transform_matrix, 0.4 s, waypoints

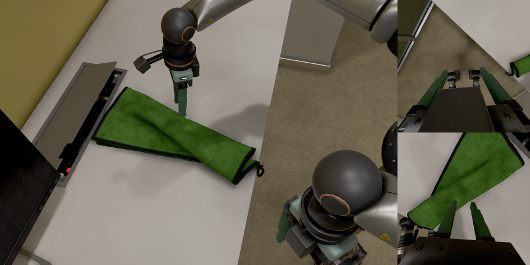R 432 -493 88, 3 -1 -100, -27 -96 0, 33. L 473 -31 213, 0 0 -100, 0 -100 0, 80. Camera 708 74 798, -30 -53 -79, -86 50 0
right matrix: 0.963 -0.270 0.025 0.432 -0.269 -0.963 -0.008 -0.493 0.026 0.001 -1.000 0.088; gripper: 0.033
left matrix: 1.000 0.001 -0.001 0.473 0.001 -1.000 0.000 -0.031 -0.001 0.000 -1.000 0.213; gripper: 0.080

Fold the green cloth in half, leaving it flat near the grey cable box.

right matrix: 0.714 -0.700 0.016 0.368 -0.700 -0.714 -0.005 -0.418 0.015 -0.008 -1.000 0.080; gripper: 0.036
